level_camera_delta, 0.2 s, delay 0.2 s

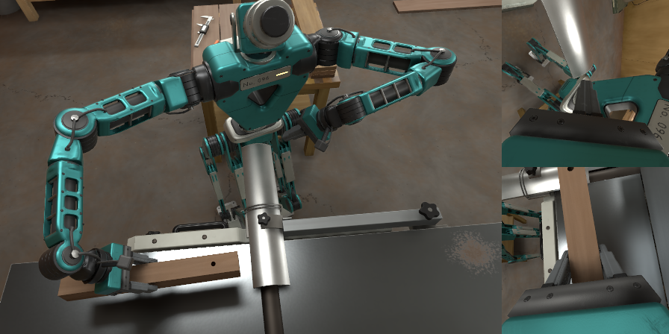R -247 802 211, 57 82 8, 13 0 -99, 51. L 97 799 616, -70 69 16, -62 -71 34, 0. Camera 1769, -1 84 54, 100 1 0

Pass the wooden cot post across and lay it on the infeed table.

R457552483500506500490 L472551559516498503501
